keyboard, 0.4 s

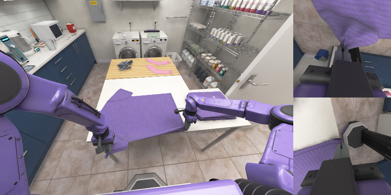R 284 645 324, 3 96 -28, 9 -28 -96, 4. L -210 584 160, 3 96 -27, 99 0 10, 7. Base. Camera 1526, 0 73 68, 100 0 0

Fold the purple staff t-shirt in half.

R> a1 w5 k2 x3 L> a1 f5 w16 k3
